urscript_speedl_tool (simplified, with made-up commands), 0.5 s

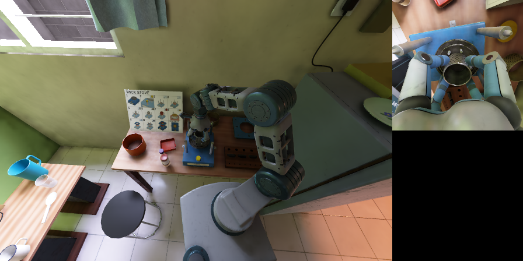R 21 632 458, 0 100 0, 84 0 54, 54, tips 0 -37 157, 36 0 157, 0 36 158, -37 0 157. Base. Head -11 52. Camera 770, 0 79 61, 100 0 0

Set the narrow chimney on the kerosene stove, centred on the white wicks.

speedl(in_tool([0.000, 0.000, 0.000, 0.00, 0.00, 0.00]), a=5)
rq_move(105)
set_thumb([0.000, -0.082, 0.010])
set_index([0.089, 0.000, 0.016])
set_middle([0.000, 0.101, 0.016])
set_ring([-0.095, 0.000, 0.016])
set_base([0.000, 0.000, 0.000])
set_head([0.00, 0.00])
